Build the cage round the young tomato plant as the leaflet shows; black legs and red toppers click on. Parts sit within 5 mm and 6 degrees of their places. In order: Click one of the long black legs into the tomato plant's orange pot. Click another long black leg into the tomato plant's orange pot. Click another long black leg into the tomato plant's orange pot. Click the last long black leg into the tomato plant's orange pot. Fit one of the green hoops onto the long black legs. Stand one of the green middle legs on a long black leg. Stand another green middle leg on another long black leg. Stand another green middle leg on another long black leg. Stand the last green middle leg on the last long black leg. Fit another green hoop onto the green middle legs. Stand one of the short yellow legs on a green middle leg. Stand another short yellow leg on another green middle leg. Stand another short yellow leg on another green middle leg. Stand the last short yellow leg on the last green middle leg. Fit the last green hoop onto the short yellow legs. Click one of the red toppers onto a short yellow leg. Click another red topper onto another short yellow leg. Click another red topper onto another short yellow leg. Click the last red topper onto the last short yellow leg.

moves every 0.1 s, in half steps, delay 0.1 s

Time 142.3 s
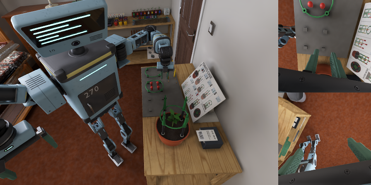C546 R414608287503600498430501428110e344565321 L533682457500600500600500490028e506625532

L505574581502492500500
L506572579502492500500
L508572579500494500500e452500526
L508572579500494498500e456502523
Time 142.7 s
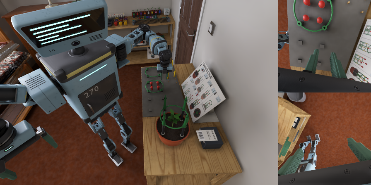C546 R414608287503600498430501428110e344565321 L534696472499600500600501495028e498624538

L508572575500494498500e467500515
L506570571
L505568563500496500500
L504558548
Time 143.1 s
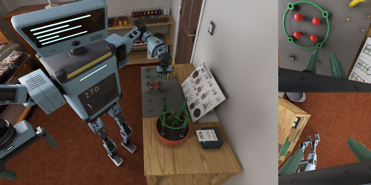C546 R414608287503600498430501428110e344565321 L536712489500600500600500499028e491624541

L501548532
L503536516
L502522506
L500510502
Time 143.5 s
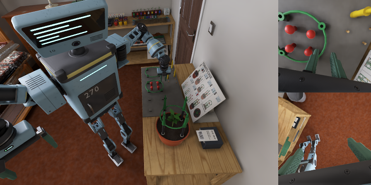C546 R414608287503600498430501428110e344565321 L537723497500600500600500500028e492624541

L500502500
hold
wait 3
L498496502
L496496502e490504505
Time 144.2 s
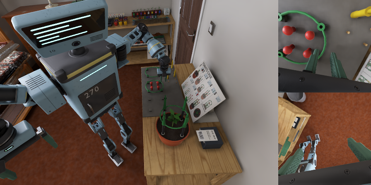C546 R414608287503600498430501428110e344565321 L537724497500600500600500500028e492624541

hold
hold
L500500500
hold
L502510498
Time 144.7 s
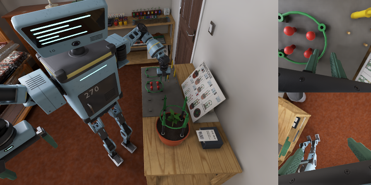C546 R414608287503600498430501428110e344565321 L537724497500600500600500500028e491624541

L502530496
L504546496
L504554498
L502550500e546498474
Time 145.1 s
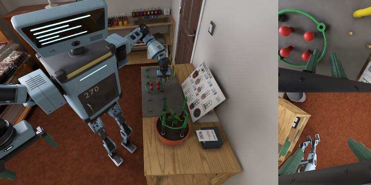C546 R414608287503600498430501428110e344565321 L537730496500600500600500500028e496625539

L500540500e544492474
L500528500e532496481
L500516500e517500487
L498508502e508498495
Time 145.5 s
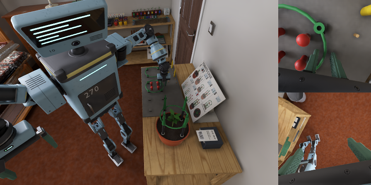C546 R414607287503600498431501428110e344565321 L537739496500600500600500500028e504625534

L500502500
hold
hold
L500500500500498500472
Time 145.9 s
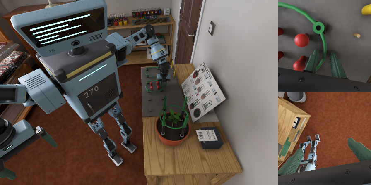C546 R414608287503600498430501428110e344565321 L537740496500600500600500500028e505624533

hold
hold
hold
hold
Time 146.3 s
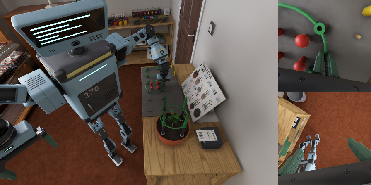C546 R414608287503600498430501428110e344565321 L537740496500600500600500501006e505624533

hold
L500488500
L500468500
L500444496
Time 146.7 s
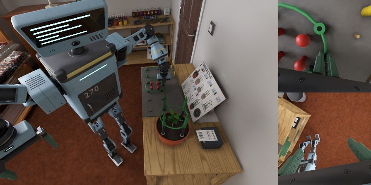C546 R414608287503600498430501428110e344565321 L537737496500600500600500501006e503623534

L503422490
L507406483e456484524
L512402473500502500500e464490517
L515404461500504500500e483496509
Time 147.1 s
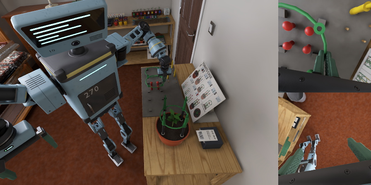C546 R414608287503600498430501428110e344565321 L538720494500600500600500501006e496620539

L520410449e502500498
L525414442500502502500e519506491
L525422436502504502500e536510481
L530426426500504500500
